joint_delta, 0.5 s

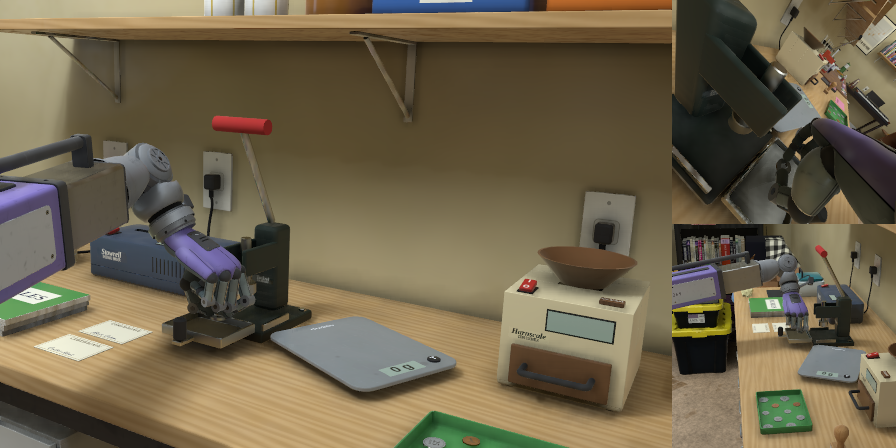R joints -15 96 109 -37 -98 90, 650 48 36, 0 0 -100, 18 -98 0, 0, tips 18 34 104, 19 61 104, 7 33 73, -8 29 66, -17 31 58. Torso joints 432. Camera -91 -551 368, 86 48 -19, 50 -87 4

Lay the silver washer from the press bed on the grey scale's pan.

R500519503497484488500t500503498i501495498m500500501r500500499l501500501
